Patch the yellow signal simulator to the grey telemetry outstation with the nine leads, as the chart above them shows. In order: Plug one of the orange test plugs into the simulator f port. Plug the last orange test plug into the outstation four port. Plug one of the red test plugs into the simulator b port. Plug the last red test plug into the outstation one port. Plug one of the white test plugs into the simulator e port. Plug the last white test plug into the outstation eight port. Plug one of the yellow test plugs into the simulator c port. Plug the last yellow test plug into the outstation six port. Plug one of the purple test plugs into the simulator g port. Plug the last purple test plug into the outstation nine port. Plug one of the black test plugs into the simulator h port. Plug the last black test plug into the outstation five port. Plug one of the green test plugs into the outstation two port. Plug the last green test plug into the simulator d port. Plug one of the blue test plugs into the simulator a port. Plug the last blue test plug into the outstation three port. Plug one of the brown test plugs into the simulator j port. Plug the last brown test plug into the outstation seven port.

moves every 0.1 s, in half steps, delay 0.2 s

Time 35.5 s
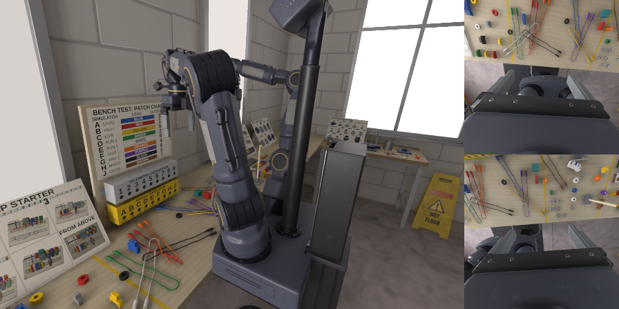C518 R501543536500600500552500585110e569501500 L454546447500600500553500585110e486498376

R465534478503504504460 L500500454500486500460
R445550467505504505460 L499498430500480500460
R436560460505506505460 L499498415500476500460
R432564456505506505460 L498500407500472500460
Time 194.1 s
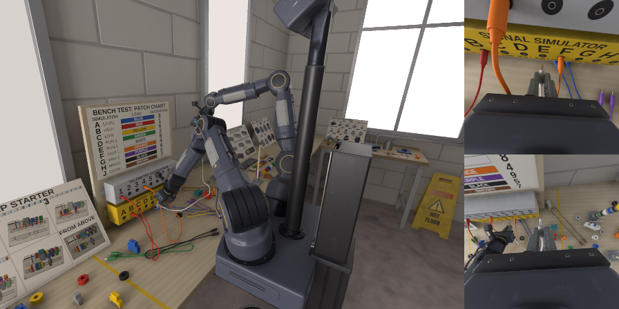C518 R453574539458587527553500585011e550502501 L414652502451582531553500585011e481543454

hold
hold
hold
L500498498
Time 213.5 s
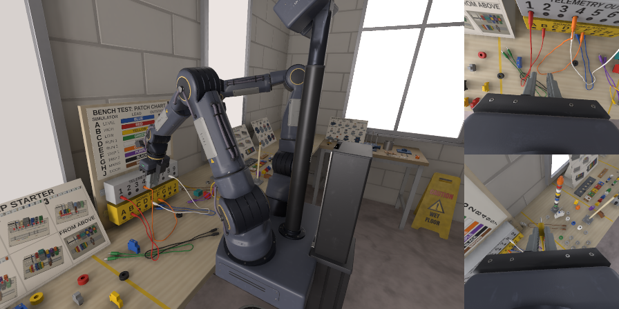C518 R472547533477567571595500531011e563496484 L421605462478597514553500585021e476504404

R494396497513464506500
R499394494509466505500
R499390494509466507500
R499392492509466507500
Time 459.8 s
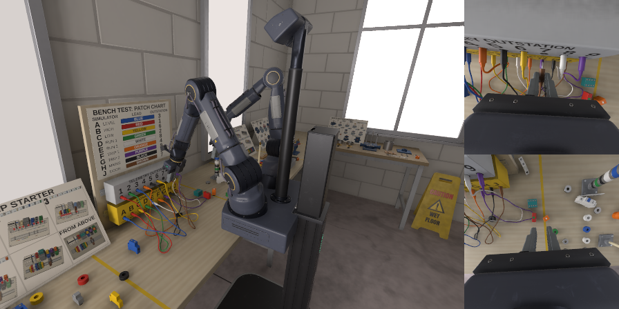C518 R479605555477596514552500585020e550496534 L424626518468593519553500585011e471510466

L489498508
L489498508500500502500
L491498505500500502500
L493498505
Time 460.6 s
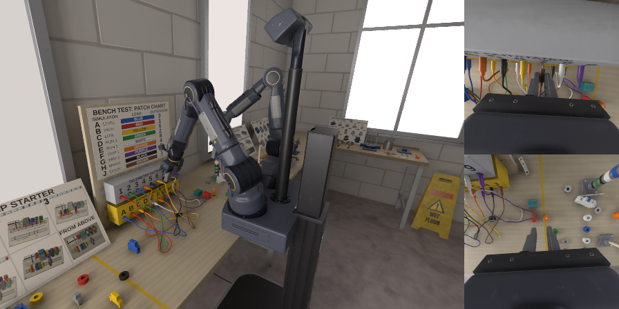C518 R479605555477596514552500585020e550496534 L421626521467592520553500585011e469512467

hold
hold
L494498501
L487498506
L485498508
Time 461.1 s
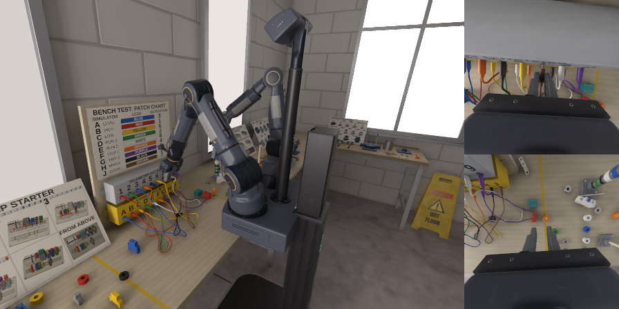C518 R479605555477596514552500585020e550496534 L420626522467592520553500585011e468513467

L483498508
L479498511
L479498511
hold
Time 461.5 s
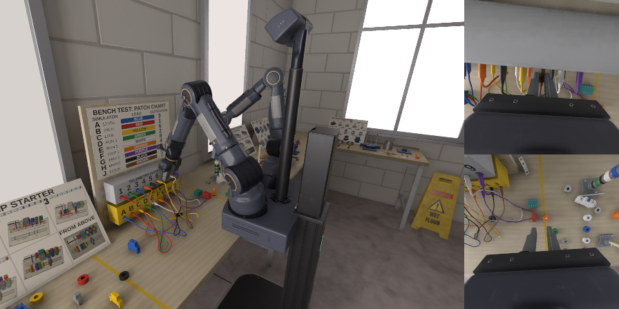C518 R480605555477596514552500585020e549497534 L418626523468593519553500585011e466514467

hold
L490498503
L500498498
L501498496
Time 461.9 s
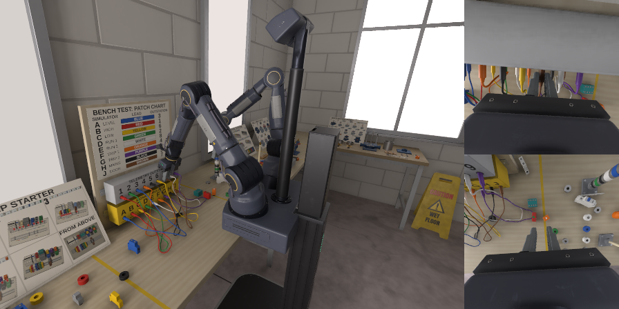C518 R480605555477596514552500585020e550497533 L418626523468593519553500585011e466514467

hold
hold
L500498498500500502519
hold
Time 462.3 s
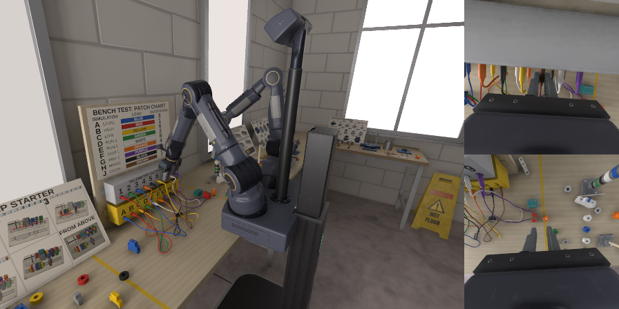C518 R479605555477596514552500585020e550497534 L418626523467592521553500585011e467513468

hold
hold
hold
hold
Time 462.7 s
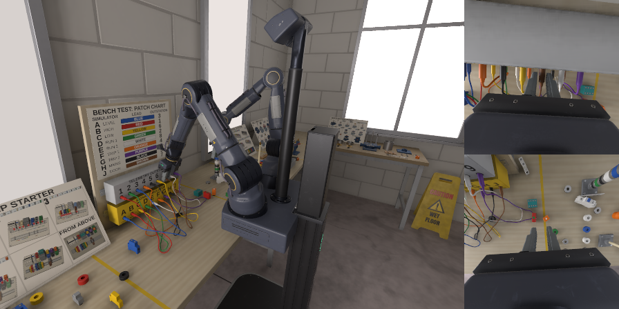C518 R479605555477596514552500585020e550496534 L418626522467592520553500585030e467513468

L504494497
L511476494
L521454489
L534434479500500498500
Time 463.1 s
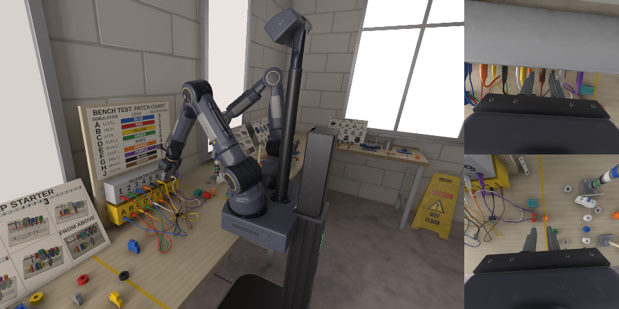C518 R479605555477596514552500585020e550496534 L419624522466592520553500585030e468512466

L544424468
L556436452497500494500
L567452439495500491500
L570462430493500491500
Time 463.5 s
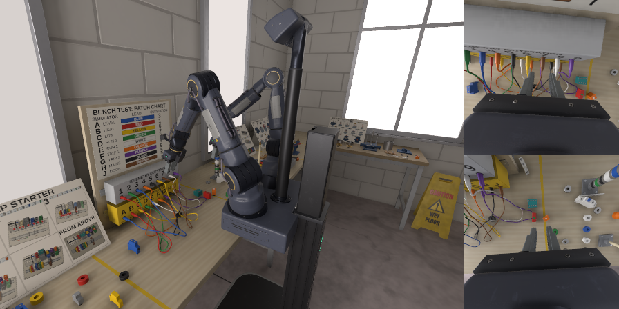C518 R479605555477596514552500585020e550496534 L428610515468593520553500585030e477504452

L566472431493500491500
L558476438495500491500
L550480447495500493500
L538486463495500495500
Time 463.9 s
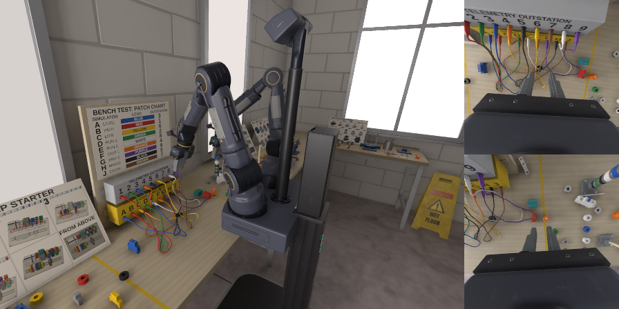C518 R479605555477596514552500585020e550497534 L443602499475596516553500585030e485499436

L525490475497498494500
L512494486
hold
hold
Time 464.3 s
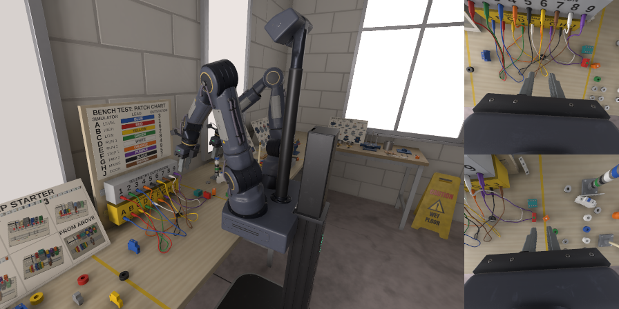C518 R479605555477596514552500585020e549497534 L447600494478597514552500585030e488499429

hold
hold
hold
hold
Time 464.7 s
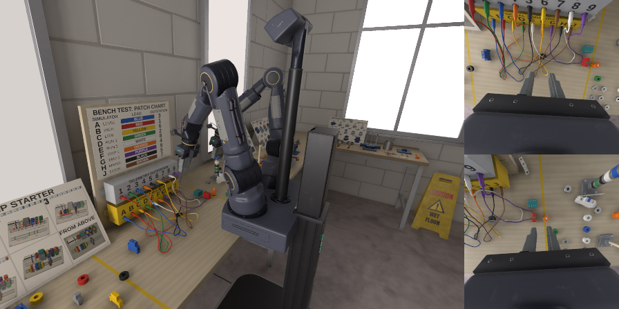C518 R479605555477596514552500585020e550497534 L447600495478597514552500585030e489499429

hold
hold
hold
hold
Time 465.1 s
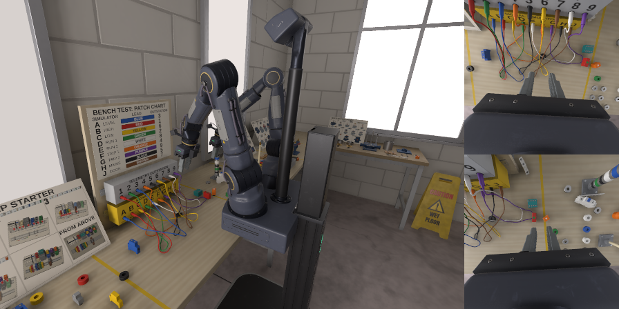C518 R479605555477596514552500585020e550497534 L447600495478597514552500585030e489499429

done
